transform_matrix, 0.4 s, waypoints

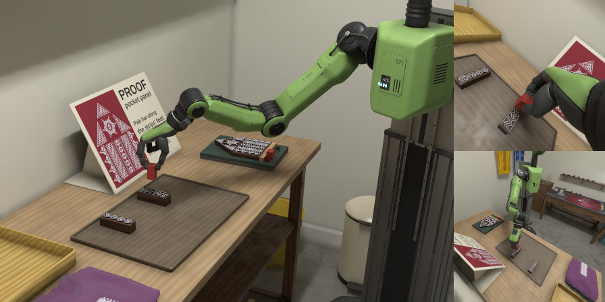R 616 -423 124, 7 1 -100, 65 -76 4, 16, tips 15 31 124, 23 62 125, 6 62 125, -10 43 56. Base. Camera 1496 959 854, -59 -71 -39, -78 63 3
matrix: 0.756 0.651 0.075 0.616 0.652 -0.758 0.008 -0.423 0.062 0.043 -0.997 0.124; gripper: 0.016; thumb: 0.015 0.031 0.124; index: 0.023 0.062 0.125; middle: 0.006 0.062 0.125; ring: -0.010 0.043 0.056
base: 0.000 0.000 0.000

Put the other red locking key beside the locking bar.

matrix: 0.757 0.649 0.075 0.616 0.650 -0.760 0.006 -0.423 0.061 0.044 -0.997 0.124; gripper: 0.001; thumb: 0.016 0.054 0.115; index: 0.021 0.051 0.121; middle: 0.006 0.050 0.120; ring: -0.010 0.042 0.057
base: -0.025 0.000 -0.004
